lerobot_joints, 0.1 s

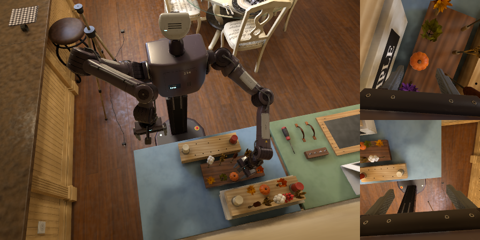R joints 160 35 -131 115 -75 51 156, 403 -185 576, 0 0 -100, 0 -100 0, 110. L joints 61 42 -80 59 -62 1 -153, 562 274 139, 7 -27 -96, -97 -26 1, 68. Torso joints 908. Base. Camera 816 -113 1486, -45 7 -89, 19 98 -3
{"right_j1.pos": 160.3, "right_j2.pos": 35.0, "right_j3.pos": -131.2, "right_j4.pos": 115.1, "right_j5.pos": -75.3, "right_j6.pos": 50.8, "right_j7.pos": 155.8, "right_grip.pos": 100, "left_j1.pos": 60.5, "left_j2.pos": 41.7, "left_j3.pos": -80.2, "left_j4.pos": 58.9, "left_j5.pos": -62.2, "left_j6.pos": 1.4, "left_j7.pos": -152.7, "left_grip.pos": 62, "t1.pos": 908.3, "forward.pos": 0.0, "left.pos": 0.0, "turn_left.pos": 0.0}

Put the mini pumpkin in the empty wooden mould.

{"right_j1.pos": 160.3, "right_j2.pos": 35.0, "right_j3.pos": -131.2, "right_j4.pos": 115.1, "right_j5.pos": -75.3, "right_j6.pos": 50.8, "right_j7.pos": 155.9, "right_grip.pos": 100, "left_j1.pos": 59.0, "left_j2.pos": 38.0, "left_j3.pos": -81.8, "left_j4.pos": 53.7, "left_j5.pos": -59.0, "left_j6.pos": 1.2, "left_j7.pos": -154.2, "left_grip.pos": 62, "t1.pos": 908.3, "forward.pos": 0.0, "left.pos": 0.0, "turn_left.pos": 0.0}
